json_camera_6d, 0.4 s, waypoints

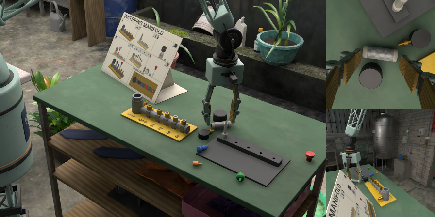R 221 35 1746, -1 86 52, -98 9 -17, 87. Base. Camera 976, 1 -86 -52
{"arm": {"position": [0.221, 0.035, 1.746], "rotation": [0.198, 0.507, -0.839, -0.980, 0.094, -0.174], "gripper": 0.087}, "base": [0.000, 0.000, 0.000]}

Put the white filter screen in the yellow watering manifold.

{"arm": {"position": [0.221, 0.051, 1.755], "rotation": [0.201, 0.511, -0.836, -0.980, 0.099, -0.175], "gripper": 0.087}, "base": [0.000, 0.000, 0.001]}
